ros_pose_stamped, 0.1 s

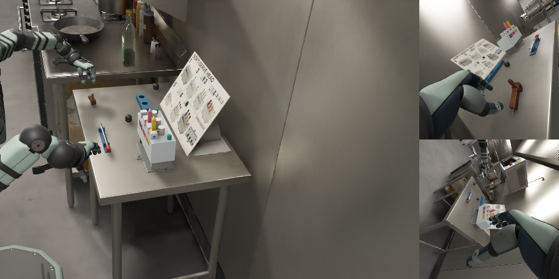R 344 -381 1133, 33 16 -93, 31 91 27, 81, tips 13 -10 103, 18 89 104, 3 90 105, -11 90 102. L 479 509 923, 16 -44 -88, -71 56 -42, 20, tips 12 -17 105, 13 -62 105, 5 -36 62, -8 -34 56. Base. Camera 212 -1439 1954, 35 75 -56, 93 -36 10
right_pose: {position: {x: 0.3436, y: -0.3810, z: 1.1332}, orientation: {x: 0.176, y: 0.966, z: 0.110, w: 0.152}}
right_gripper: {position: 0.0806}
right_thumb: {thumb_x: 0.0125, thumb_y: -0.0104, thumb_z: 0.1033}
right_index: {index_x: 0.0177, index_y: 0.0890, index_z: 0.1043}
right_middle: {middle_x: 0.0033, middle_y: 0.0897, middle_z: 0.1053}
right_ring: {ring_x: -0.0105, ring_y: 0.0899, ring_z: 0.1022}
left_pose: {position: {x: 0.4786, y: 0.5094, z: 0.9227}, orientation: {x: 0.399, y: -0.884, z: 0.243, w: 0.018}}
left_gripper: {position: 0.0199}
left_thumb: {thumb_x: 0.0124, thumb_y: -0.0168, thumb_z: 0.1048}
left_index: {index_x: 0.0130, index_y: -0.0620, index_z: 0.1055}
left_middle: {middle_x: 0.0051, middle_y: -0.0365, middle_z: 0.0623}
left_ring: {ring_x: -0.0083, ring_y: -0.0338, ring_z: 0.0558}
base: {forward: 0.0000, left: 0.0000, turn_left: 0.000}

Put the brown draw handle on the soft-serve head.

right_pose: {position: {x: 0.3437, y: -0.3809, z: 1.1334}, orientation: {x: 0.176, y: 0.966, z: 0.110, w: 0.152}}
right_thumb: {thumb_x: 0.0125, thumb_y: -0.0103, thumb_z: 0.1033}
right_index: {index_x: 0.0178, index_y: 0.0890, index_z: 0.1043}
right_ring: {ring_x: -0.0106, ring_y: 0.0899, ring_z: 0.1022}
left_pose: {position: {x: 0.4771, y: 0.5085, z: 0.9163}, orientation: {x: 0.487, y: -0.830, z: 0.264, w: 0.070}}
left_gripper: {position: 0.0196}
left_thumb: {thumb_x: 0.0131, thumb_y: -0.0165, thumb_z: 0.1045}
left_index: {index_x: 0.0129, index_y: -0.0622, index_z: 0.1055}
left_middle: {middle_x: 0.0051, middle_y: -0.0365, middle_z: 0.0622}
left_ring: {ring_x: -0.0083, ring_y: -0.0338, ring_z: 0.0561}
base: {forward: -0.0001, left: -0.0002, turn_left: 0.000}
